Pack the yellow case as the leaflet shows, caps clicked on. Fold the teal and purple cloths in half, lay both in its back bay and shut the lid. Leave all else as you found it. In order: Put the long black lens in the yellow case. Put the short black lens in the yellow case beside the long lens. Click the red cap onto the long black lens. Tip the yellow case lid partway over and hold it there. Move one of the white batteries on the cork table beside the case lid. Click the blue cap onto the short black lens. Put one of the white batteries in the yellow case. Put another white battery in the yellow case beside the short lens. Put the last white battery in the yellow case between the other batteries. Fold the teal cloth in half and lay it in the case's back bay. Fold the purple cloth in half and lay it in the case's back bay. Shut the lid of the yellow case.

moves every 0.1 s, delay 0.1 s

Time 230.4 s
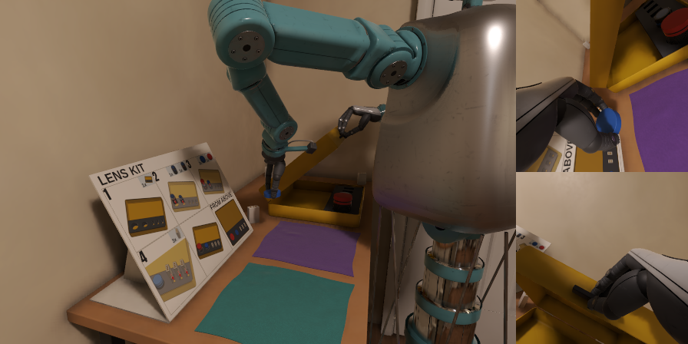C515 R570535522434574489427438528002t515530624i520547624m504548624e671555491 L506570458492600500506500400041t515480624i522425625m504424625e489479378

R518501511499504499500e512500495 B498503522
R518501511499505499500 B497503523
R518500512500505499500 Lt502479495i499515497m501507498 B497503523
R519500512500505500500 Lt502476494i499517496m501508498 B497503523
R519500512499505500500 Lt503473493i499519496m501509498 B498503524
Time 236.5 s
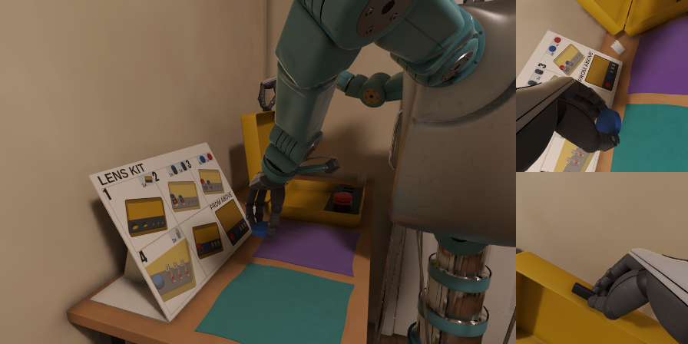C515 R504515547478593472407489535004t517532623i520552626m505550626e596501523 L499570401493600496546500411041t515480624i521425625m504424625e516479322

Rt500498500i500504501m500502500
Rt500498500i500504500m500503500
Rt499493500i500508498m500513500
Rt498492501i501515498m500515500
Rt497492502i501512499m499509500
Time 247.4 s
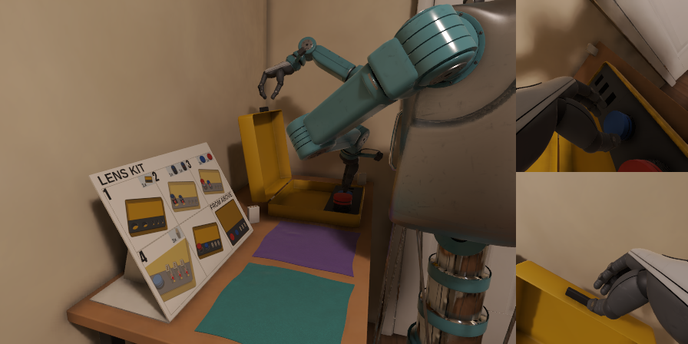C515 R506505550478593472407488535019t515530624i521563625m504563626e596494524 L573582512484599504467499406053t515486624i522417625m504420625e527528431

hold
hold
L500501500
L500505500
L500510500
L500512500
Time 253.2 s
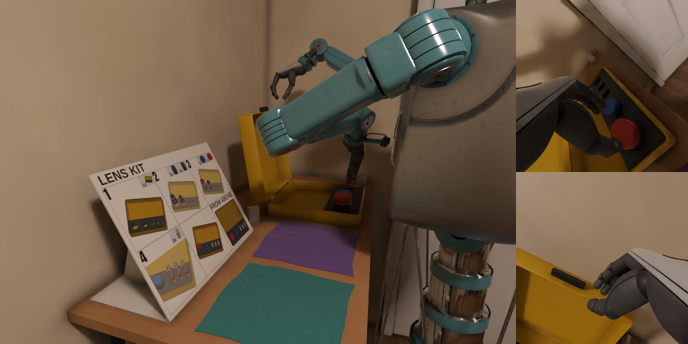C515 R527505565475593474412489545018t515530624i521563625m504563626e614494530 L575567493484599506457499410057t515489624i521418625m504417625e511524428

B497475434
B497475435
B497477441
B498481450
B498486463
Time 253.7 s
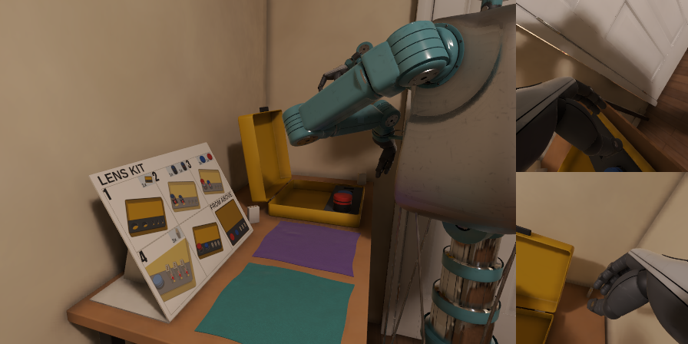C515 R572505588469593480424488563018t515530624i521563625m504563626e645494534 L603567507486599509438498421057t515489624i521418625m504417625e525524455

B499492478
hold
hold
hold
hold
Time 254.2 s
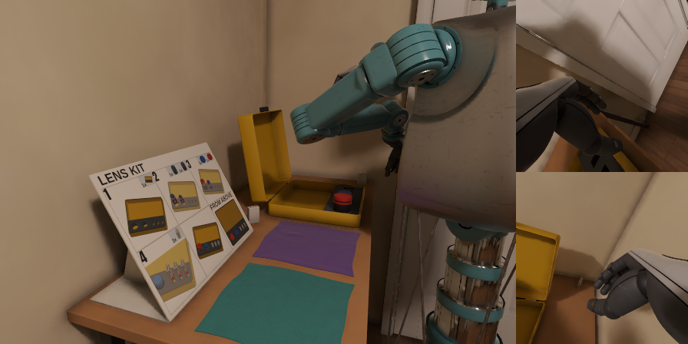C515 R583505592469593482427489568018t515530624i521563625m504563626e657494534 L610567510486599510434499425057t515489624i521418625m504417625e531524464

hold
R505511501500503500500t500496500i500505500m500505500
R509524502499507499500t500493500i500507500m500507500
R516538503499510498500
R520546503499512498500
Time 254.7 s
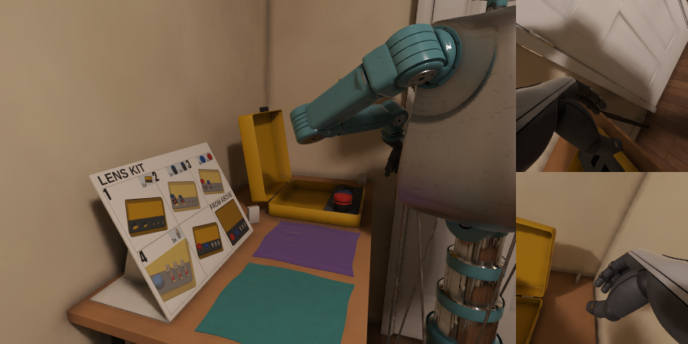C515 R586512593468593484432490572028t515525624i521569625m504569626e659499534 L610567510486599510434499425057t515489624i521418625m504417625e531524464

R521552503498514498500
R521552503498514498500
R521551504499514497500
R521551504499514497500
R522552504498514498500
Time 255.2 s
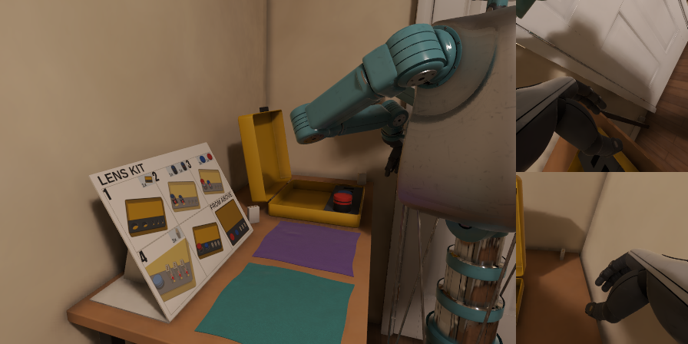C515 R599542595469595490454494589032t515523624i521570625m504570626e672523529 L610567510486599510434499425057t515489624i521418625m504417625e531524464

R522552504498514498500
R521551504499514497500
R521551503499514497500
R521551503499514498500
R520548504499514498500
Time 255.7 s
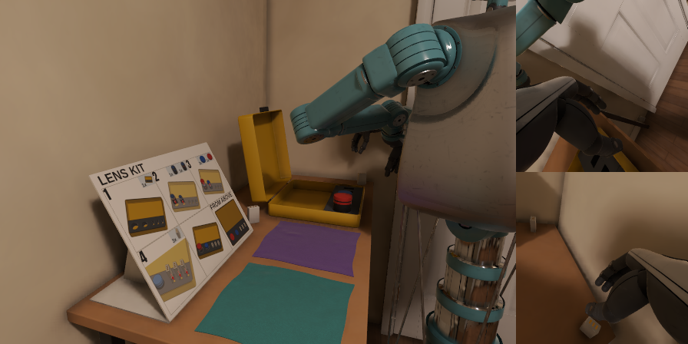C515 R611570597471596495479499598032t515523624i521570625m504570626e677535521 L610567510486599510434499425057t515489624i521418625m504417625e531524464

R516539503499511498500
R511528502499508498500
R506515501
hold
hold
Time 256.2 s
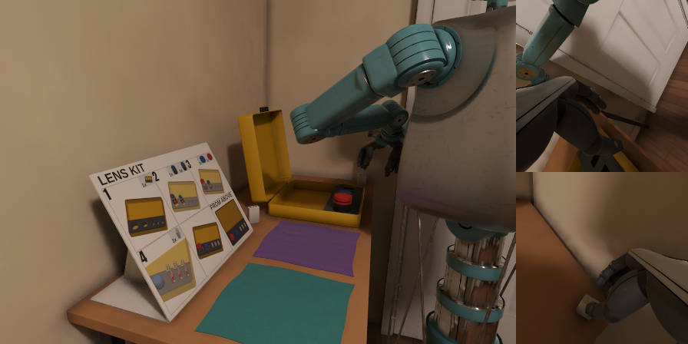C515 R616583598473596497491500600032t515523624i521570625m504570626e677538518 L610567510486599510434499425057t515489624i521418625m504417625e531524464

R500500500
R500501500
R500507500
R500513500
R500516500
R500515500
R500514500
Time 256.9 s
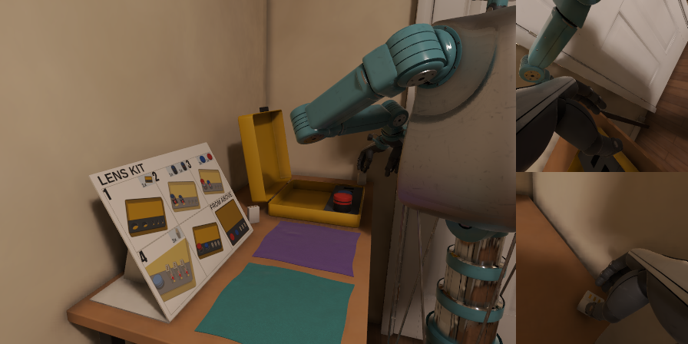C515 R616587598473596497491500600032t515523624i521570625m504570626e676539517 L610567510486599510434499425057t515489624i521418625m504417625e531524464

R500513500
R500508500
hold
hold
Rt500504500i500498500m500497500
Rt500509500i500492500m500491500
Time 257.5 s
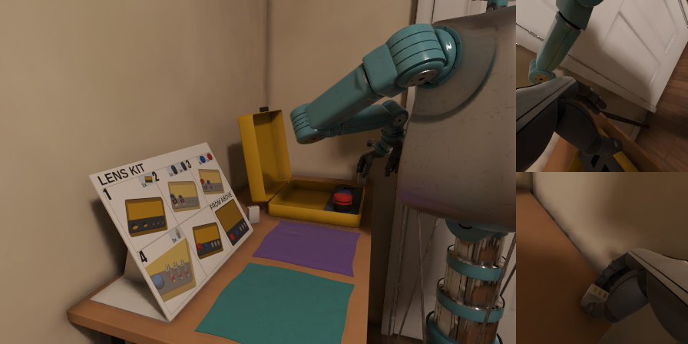C515 R616592598473596497491500600032t515523624i521570625m504570626e675539517 L610567510486599510434499425057t515489624i521418625m504417625e531524464

Rt500513500i500489500m500487500
Rt500508500i500489500m500494500
Rt500499500i500495500
Rt500504498i500499499m500497498
Rt501511496i499496498m500495498
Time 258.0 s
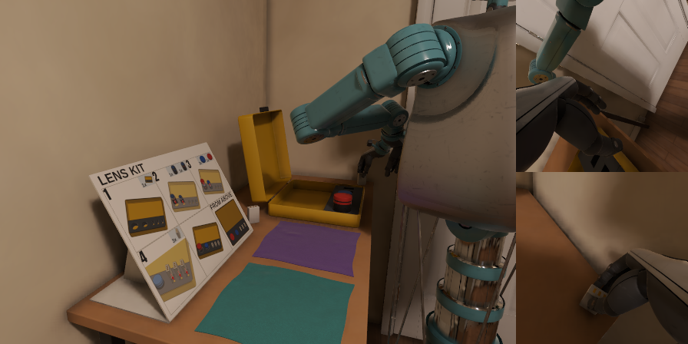C515 R616592598473596497491500600016t515530625i521560626m504561626e675539517 L610567510486599510434499425057t515489624i521418625m504417625e531524464

Rt502517495i499493497m500495498
Ri499492497m500495498
Rt501514496
Ri500491497m501494498
hold
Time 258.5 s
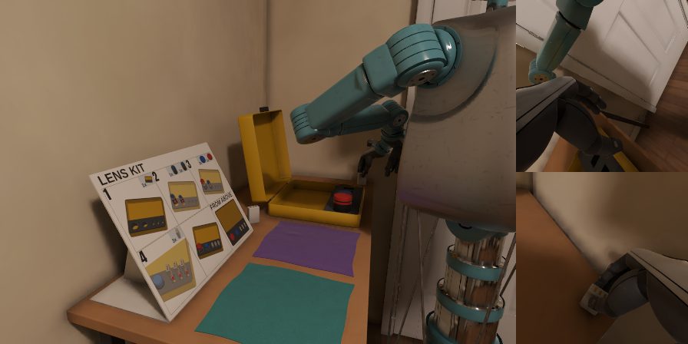C515 R616592598473596497491500600013t516533624i520561625m504560626e675539517 L610567510486599510434499425057t515489624i521418625m504417625e531524464

hold
hold
hold
R499500501
hold
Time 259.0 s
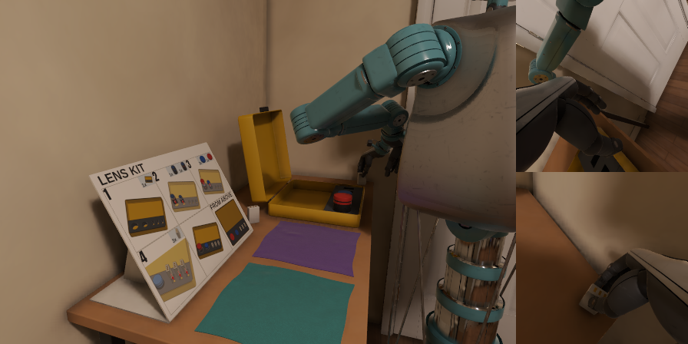C515 R616592598473596497491500600013t516533624i521561625m505560626e675539517 L610567510486599510434499425057t515489624i521418625m504417625e531524464

hold
hold
R500489499 L491500500500496499500
R498479496500501501500 L481499500500492499500
R491477485498504502500e507505496 L471499500500487498500
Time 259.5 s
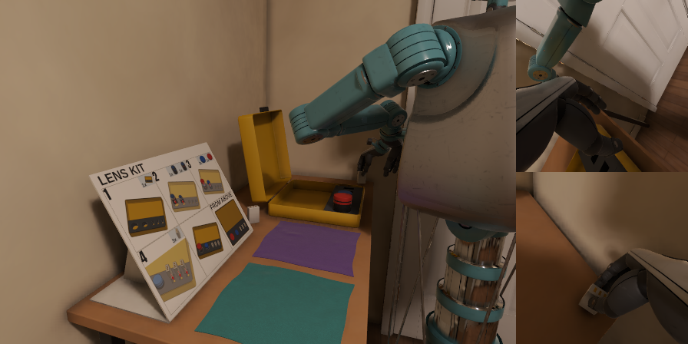C515 R616589598473596497491500600013t516533624i521561625m505561626e675539517 L608567510487599510437499422057t515489624i521418625m504417625e530524463

R484481472496508503500e503510490 L464499500500483497500
R479485461495511504500 L459498501499482497500
R476487456494512504500 L458498501500482497500
R475488455493513504500e493509487 L459499500500482497500
R474488454493513505500e497502496 L459499500500481498500
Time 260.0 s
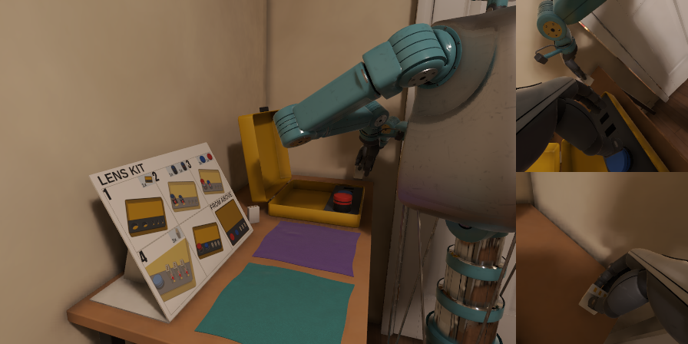C515 R604579578465593495511509599013t516533624i521561625m505561626e674545509 L585566510490599505467502406057t515489624i521418625m504417625e518524449

R474489454493513505500e498499501 L459498501499481498500
R475490455493513505500e494498502 L459498501499482497500
R476494459494512504500e488501496 L459498501500482497500
R480499465495510503500e484505489 L459498500500481497500
R488508477496506502500e489506489 L459499500500481498500
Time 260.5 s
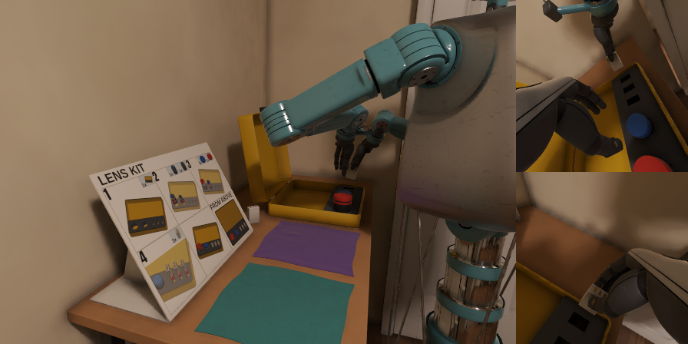C515 R591575555456589495532521592013t516533624i521561625m505561626e670546507 L564565510495600502501502400057t515489624i521418625m504417625e510521438

R495515490 L459499500500482498500
R498512498 L460498501500482497500
L461498500499483497500
R500500500500500500500 L468499500499486498500
L478499500500490499500e495493494
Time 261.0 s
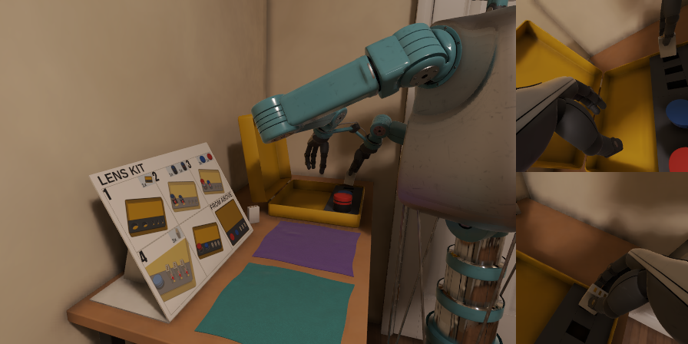C515 R589580553455589494533523591013t516533624i521561625m505561626e669548505 L543565510500600500532500405057t515489624i521418625m504417625e505517429

L489500500
L496500500500498500500
L500500500
hold
hold
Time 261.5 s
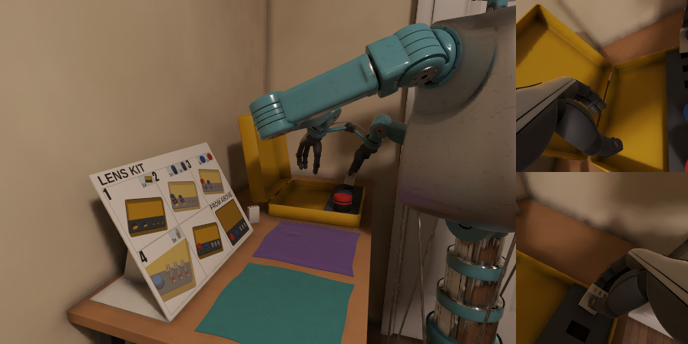C515 R589580553455589494534523591013t516533624i521561625m505561626e669548505 L540565510500600500537500407057t515489624i521418625m504417625e505516429

R500501500501499499500
R500503501502498498500
R500504501502497498500
R500505500502498498500
R500505500501499499500
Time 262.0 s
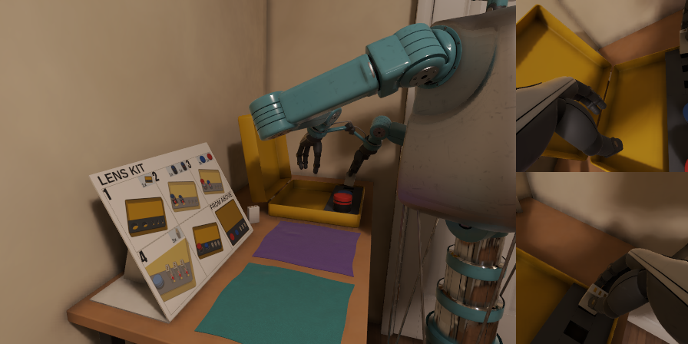C515 R590581553458590495531519593013t516533624i521561625m505561626e669548505 L540564510500600500537500407057t515489624i521418625m504417625e505516429

R500505500
R502503501
R504501501
R502500500502500498500
R498501499504500495500
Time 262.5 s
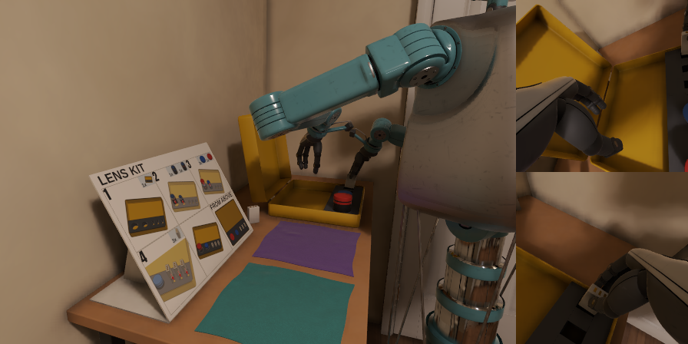C515 R591583553459591496531518593013t516533624i521561625m505561626e670548505 L540564511500600500537500407057t515489624i521418625m504417625e505516429

R496501498505500494500
R496502497504500494500
R497502497504500494500
R497501498505500494500
R497501498505500494500
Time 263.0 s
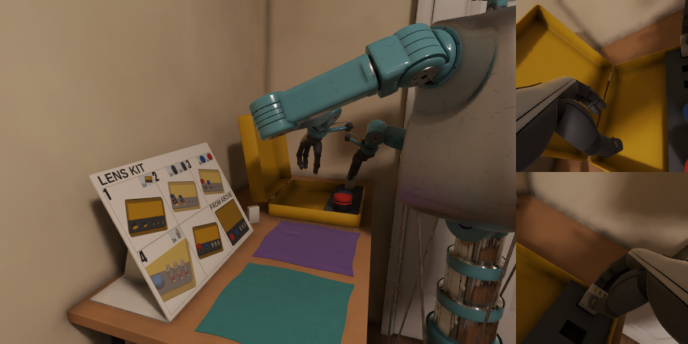C515 R589584552468595503532508594013t516533624i521561625m505561626e666547504 L540564510500600500537500407057t515489624i521418625m504417625e505516429

R496501497505500494500
R496501497504500495500
R497502498504500495500
R498508498
R498513499
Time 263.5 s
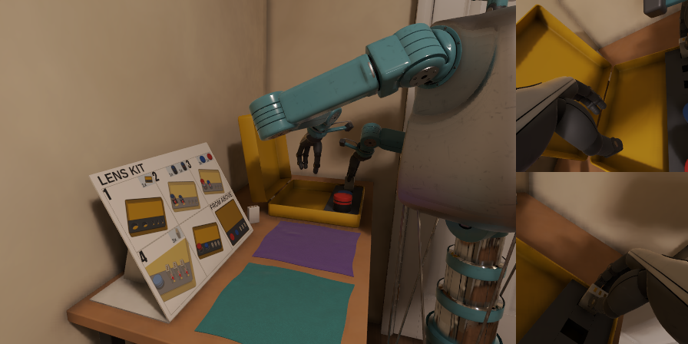C515 R588585552478597511532497595013t516533624i521561625m505561626e661547504 L540564510500600500537500407057t515489624i521418625m504417625e505516429

R499516499t500513496
R500514500
R500509500
hold
hold
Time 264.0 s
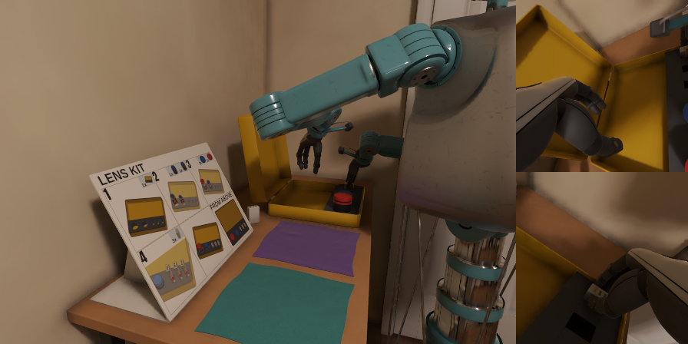C515 R587591551478597511532497595013t515533624i521561625m505561626e661547502 L540564510500600500537500407057t515489624i521418625m504417625e505516429

hold
Rt500507498i500496499m500497499
Rt500501500i500499500m500499500
Rt500499500i500501500m500501500
Rt500499500i500502500m500502500
Rt500498500i500502500m500503500
Rt500498500i500503500m500503500
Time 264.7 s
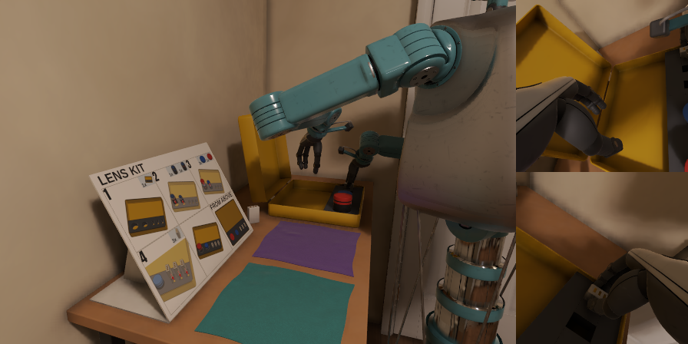C515 R587591551478597511532497595017t515530625i521563625m504562626e661547502 L540564510500600500537500407057t515489624i521418625m504417625e505516429

Rt500495500i500504500m500507500
Rt500496500m500505500
hold
Ri500501500m500502500
R500494500e501497504 L496500496t500494500i500506500m500505500
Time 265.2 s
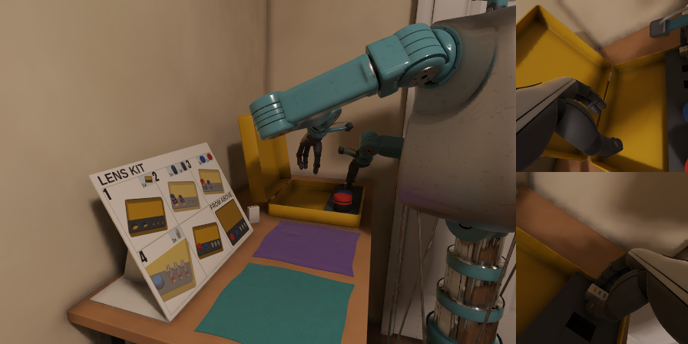C515 R587591551478597511532497595027t515526625i521567625m504567626e661547502 L540564510500600500537500407057t515489624i521418625m504417625e505516429

R500484500m499501500e501496507 L489501489t500489500i500511500m500511500
R500476500 L481501479t500497500i500501500m500501500
R500475500 L472502470t501488498i500507499m500503499
R500480500 L467501465500499500500t500498500i500505500m500504500
L466502463t500497500i500505500m500504500
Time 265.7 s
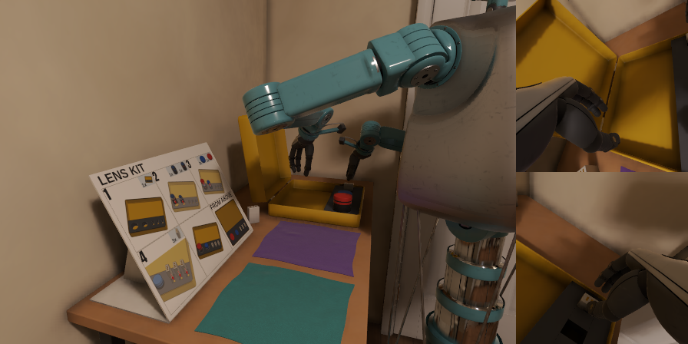C515 R587581551478597511532497595028t515526625i521568625m504568626e661546504 L531565500500600500537500407038t516478624i521426625m504424625e501512418

R500498500 L465504464t499500501m500504501
L462507467500499500500t500493499i500505499m500502500
L459512475t501482496i500512497m500505498
L458519484500499500500t500501500i500499500m500501500
L459525495500499500500
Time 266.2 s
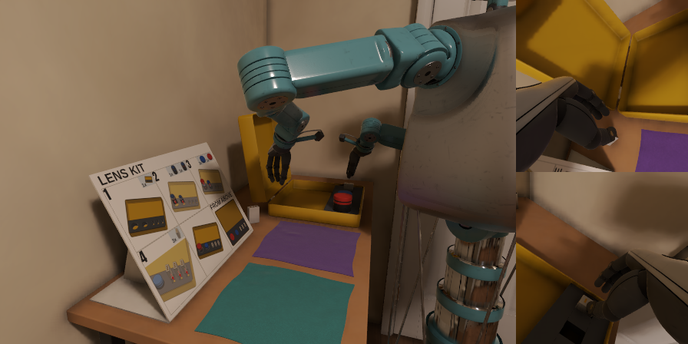C515 R587580551478597511532497595028t515526625i521568625m504568626e661545505 L510569484500600500539500408019t516467622i521437624m504431624e500498396

L462528505500498500500
L469527511
L478521513
L488513509
L496505504
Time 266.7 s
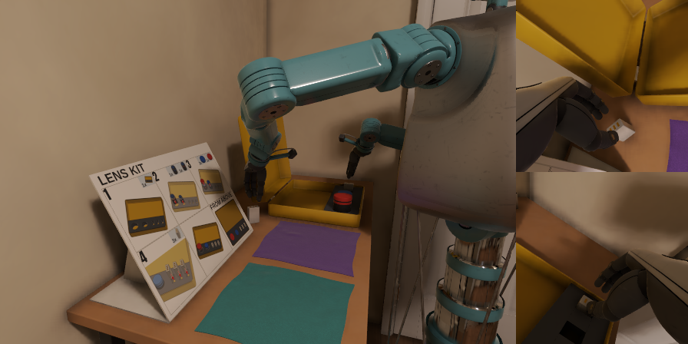C515 R587580551478597511532497595028t515526625i521568625m504568626e661545505 L494582488501600500540500408032t515477624i521430625m504429625e500502399

L499501501
hold
hold
L500507500
L500514500
L500516500
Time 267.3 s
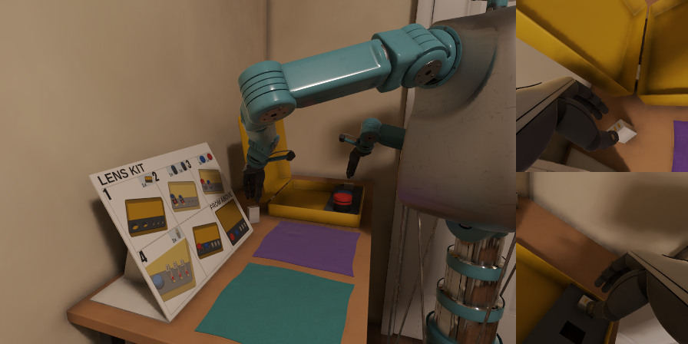C515 R587580551478597511532497595028t515526625i521568625m504568626e661545505 L493585488500600500540500409032t515477624i521430625m504429625e500505400

L500515500
L500515500e501506505
L500513500e500504506
L500507500
hold
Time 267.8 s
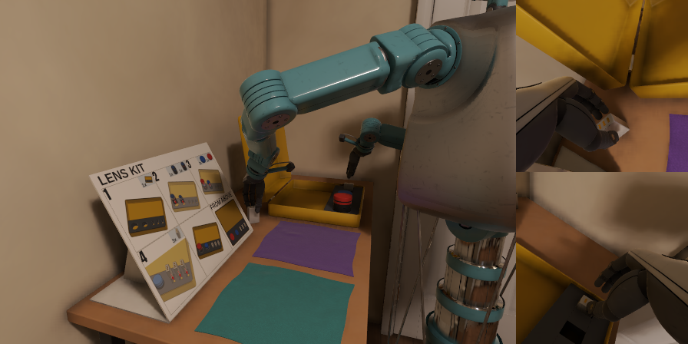C515 R587580551478597511532497595028t515526625i521568625m504568626e661546505 L493592488500600500540500409032t515477624i521430625m504429625e501508402

L500500500
Lt500498500i500502500m500503500
Lt500492500i500507500m500509500
Lt500489500i500511500m500512500
Lt500489500i500511500m500508500
Lt500497500i500505500m500506500
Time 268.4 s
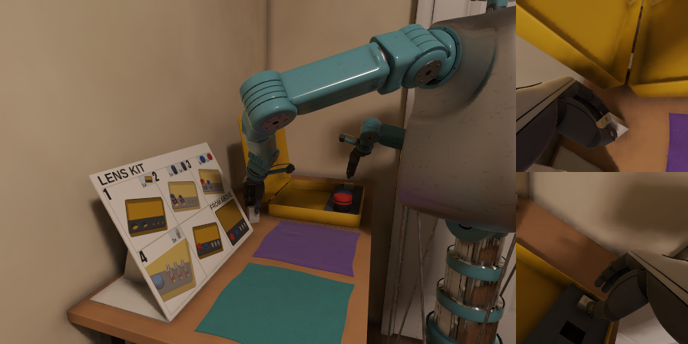C515 R587580551478597511532497595028t515526625i521568625m504568626e661546505 L493593488500600500540500409016t515469624i521438625m504439626e501508403

Li500501499m500502499
Lt501492497i500504498m500503498
Lt501486495i500507497m500504497
Lt501485495
Li499508498m500506498
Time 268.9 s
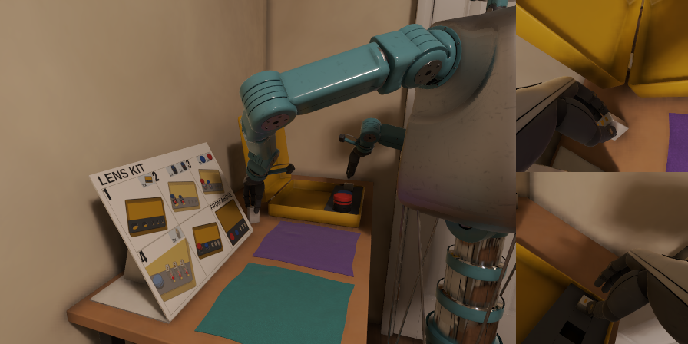C515 R587580551478597511532497595028t515526625i521568625m504568626e661546505 L493593488500600500540500409013t515468624i521439625m504440625e501508403

hold
Li499509497
hold
R502500500 L500498500
R511498502500498499500 L501489500
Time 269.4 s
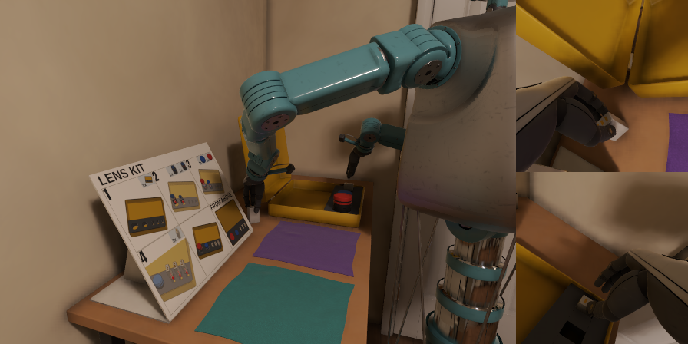C515 R587580551478597511532497595028t515526625i521568625m504568626e661546505 L493593488500600500540500409013t515468624i521440625m504440626e501508403

R523495504500495498500 L504479500
R537492507499492496500 L515472498500501501500
R547491508499491495500e547498512 L529469496500502501500
R551490509499490495500e552495512 L539469494500503501500
R552490509499490495500e553492509 L545470493500504500500
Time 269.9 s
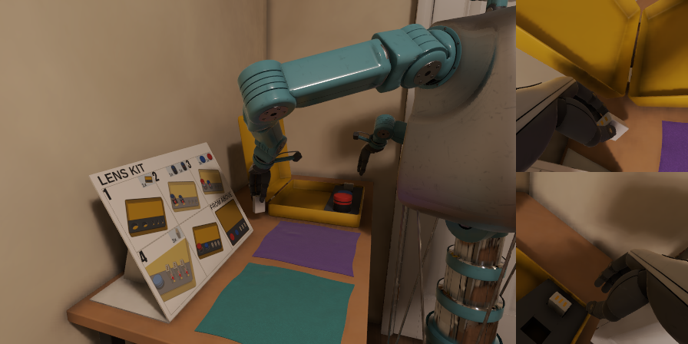C515 R602577554482598508522496597028t515526625i521568625m504568626e676546508 L500582487499600500539501408013t515468624i521440625m504440626e500503399

R551490509499490495500e553489506 L548471495501504500500
R551490509499489495500e553485504 L548472498501505501500
R551489509499489495500e553482503 L549476504502507502500
R552490509498490495500e552478501 L550479511502509502500
R551490510498490495500e551473498 L549484520503512502500
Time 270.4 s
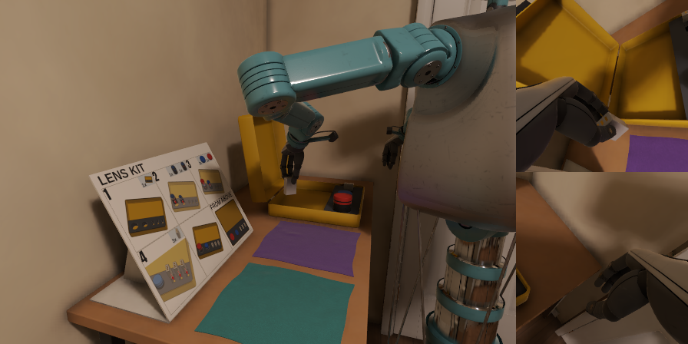C515 R630572558489599504502496600028t515526625i521568625m504568626e704540511 L525566486497600503530504405013t515468624i521440625m504440626e500501398

R551490510499490496500e550468495 L547488527504514502500
R551490509499490496500e549464492 L544494533504515502500
R549490508499490495500e544461491 L541498537504516503500
R539491507499492496500 L539499539505517503500
R528494505500495498500 L539500539506517503500
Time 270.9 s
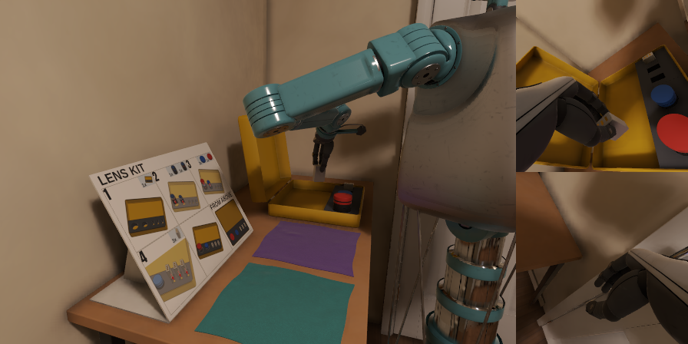C515 R660566563498600500482499598028t515526625i521568625m504568626e734518507 L552561503494599512502512401013t515468624i521440625m504440626e504516423

R515497503500497499500 L539501539506517503500t500487496
L539504538505517503500
L538514533505515502500e519512534
L536525526504513501500
L530531517503509501500
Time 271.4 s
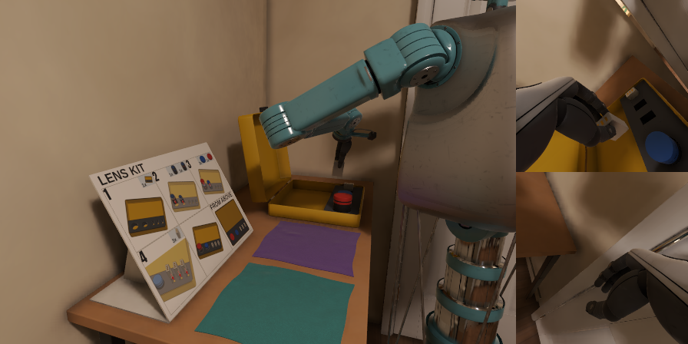C515 R666565564500600500478500597028t515526625i521568625m504568626e737515506 L573565523494597523472520406013t515468624i521440625m504440626e514524442

L522532510502506500500
L512529505
L504523502501501500500
L501513500
hold
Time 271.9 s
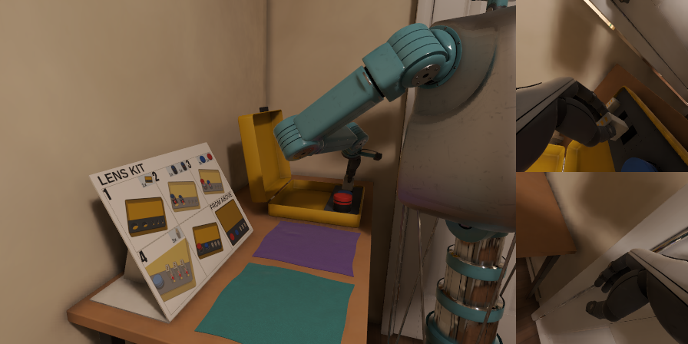C515 R666564564500600500478500598028t515526625i521568625m504568626e737515506 L581579527495597526464522409013t515468624i521440625m504440626e520532444

hold
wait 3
L499499500
hold
hold
hold
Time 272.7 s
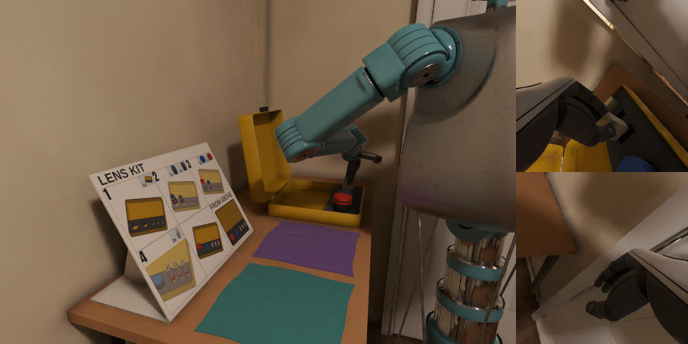C515 R666564564500600500478500598028t515526625i521568625m504568626e737515506 L581580527495596526464522409013t515468624i521440625m504440626e520532444

L500502500502499499500
L499504500503499499500
L499505500503498500500
L499505500503498500500
L500506500
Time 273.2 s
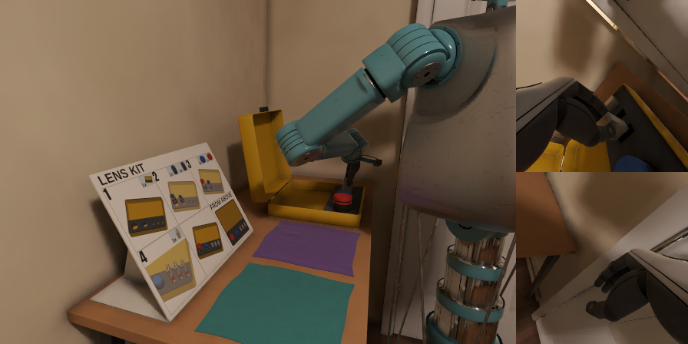C515 R666565564500600500478500598028t515526625i521568625m504568626e737515506 L580581527495595530467527410013t515468624i521440625m504440626e521534441

L500505500
L502503498
L502502496
L501501498498500499500
L500501502495500499500
